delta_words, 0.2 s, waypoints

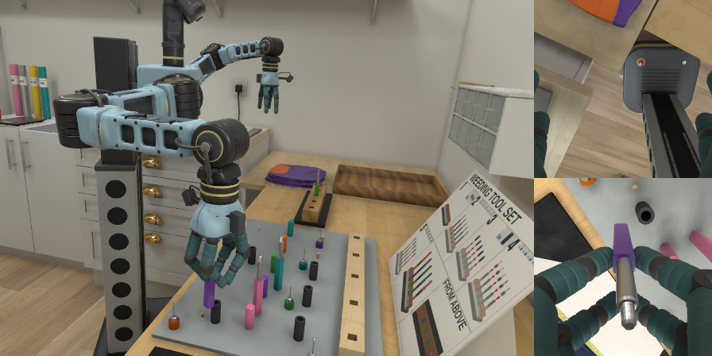R -60 338 543, 0 100 -1, 69 0 72, 9, tips 19 -12 130, 19 13 131, -19 6 128, -19 -6 128. L 13 167 1453, 0 100 0, 20 0 -98, 112, tips 19 66 131, 19 -66 131, -19 -66 131, -19 66 131. Base. Camera 466, 2 29 96, 100 -6 0

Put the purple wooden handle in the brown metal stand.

R right 39 up 36 away 61 ccw 11 close 9t500509496i500485494m500492496r500507497 L right 0 tipaway 0 B500500500
